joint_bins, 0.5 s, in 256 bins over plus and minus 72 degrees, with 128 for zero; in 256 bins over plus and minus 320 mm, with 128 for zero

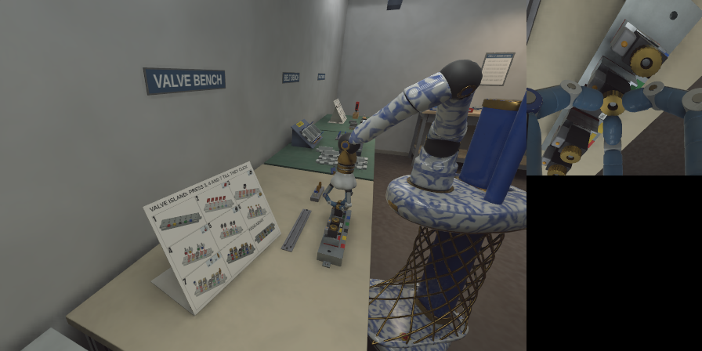R joints -52 46 -60 124 58 47 161, 435 23 97, 0 0 -100, -88 47 0, 20, tips 0 -20 132, 15 8 132, -16 7 132. Torso joints 594. Base. Camera 834 800 565, -12 -92 -38, -99 13 1

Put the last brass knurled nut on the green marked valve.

142 116 147 128 109 115 38 52 128 127 128 130 129 128 126 129 128 128 128 128 128
